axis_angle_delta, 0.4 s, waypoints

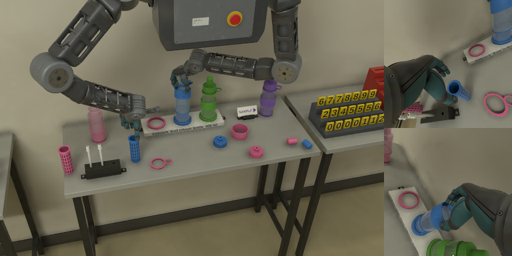R 324 11 205, 12 -11 -99, 87 49 5, 55, tips 15 12 125, 23 83 126, 6 83 125, -10 42 57. L 123 254 154, 0 0 -100, -97 -23 0, 66, tips 15 -7 124, 24 -87 125, 7 -87 125, -10 -41 66. Base. Camera -1210 346 1213, 76 -19 -62, -23 -97 1

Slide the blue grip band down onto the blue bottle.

right position: 0.0 -0.2 1.4; rotation: -0.64 0.77 0.02 0.5; gripper: 3.9; thumb: 0.0 1.1 -0.1; index: 0.0 -0.9 -0.1; middle: 0.0 -0.6 -0.1; ring: 0.0 0.0 0.0
left position: 0.0 0.0 0.0; gripper: 6.6; thumb: 0.0 -0.1 0.0; index: 0.0 0.0 0.0; middle: 0.0 0.0 0.0; ring: 0.0 0.1 0.0
base: 0.0 0.0 -0.1
